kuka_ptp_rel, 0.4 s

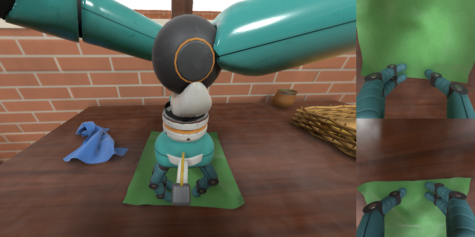R joints 85 32 -87 110 74 -77 9, 339 -9 20, 1 0 -100, 3 100 0, 37, tips 0 -28 146, 12 26 147, -12 26 147. L joints 91 17 -87 54 92 -73 -37, 538 -20 22, 0 -2 -100, 4 100 -2, 37, tips 0 27 146, 12 -26 147, -12 -26 147. Torso joints 479. Base. Head 0 29. Camera 199 0 260, 88 0 -48, 0 -100 0

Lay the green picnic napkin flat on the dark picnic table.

R: PTP_REL {A1 -0.58, A2 -0.35, A3 -0.43, A4 -0.64, A5 -0.69, A6 0.42, A7 -0.22}
R: GRIP(36.9)
L: PTP_REL {A1 -0.67, A2 -0.73, A3 -0.07, A4 -1.40, A5 -0.30, A6 0.45, A7 -0.76}
L: GRIP(36.9)
